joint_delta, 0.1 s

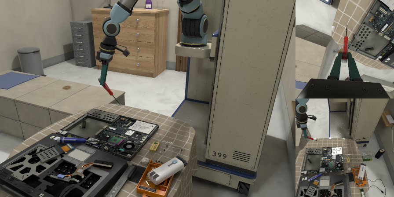R joints 8 38 -29 114 27 23 17, 594 -424 145, 9 -19 -98, 94 33 2, 18. Torso joints 419. Camera 1417 174 513, -83 -38 -41, -42 91 0

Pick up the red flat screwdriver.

R411475467599480329513497
